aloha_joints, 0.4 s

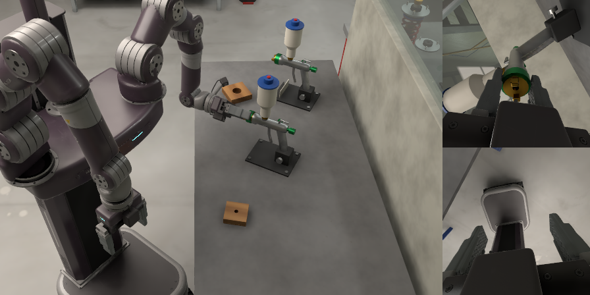R joints -10 10 25 127 0 18 10, 320 -140 244, 0 0 -100, 0 -100 0, 94. L joints 100 52 73 60 -89 -90 -138, 238 473 150, 98 19 0, -13 66 -74, 40. Torso joints 784. Base. Camera 891 -508 1179, -44 56 -71, 78 62 1
[1.742, 0.916, 1.270, 1.054, -1.551, -1.572, -2.414, 0.43, -0.180, 0.172, 0.439, 2.214, 0.001, 0.318, 0.178, 1.00, 0.784, 0.000, 0.000, 0.000]

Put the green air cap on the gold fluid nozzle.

[1.745, 0.913, 1.270, 1.056, -1.553, -1.571, -2.412, 0.55, -0.181, 0.173, 0.439, 2.213, 0.001, 0.318, 0.180, 1.00, 0.784, 0.000, 0.000, 0.000]
